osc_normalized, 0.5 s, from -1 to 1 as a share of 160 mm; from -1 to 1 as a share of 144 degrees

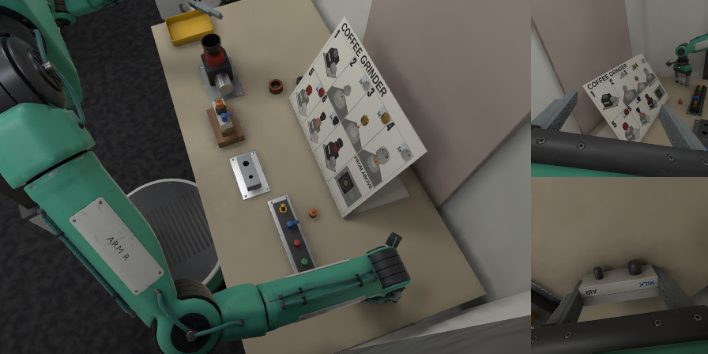R 462 -653 18, -1 0 -100, 66 -75 0, 88. L 525 71 326, 44 -90 -7, -85 -39 -36, 110. Base. Camera 231 -695 944, 17 41 -90, 87 -50 -6

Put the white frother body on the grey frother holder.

[0.000, 0.039, 0.101, 0.000, 0.000, 0.000, -0.41, 0.000, 0.000, 0.000, 0.000, 0.000, 0.000, -1.00, 0.000, 0.000, 0.000]
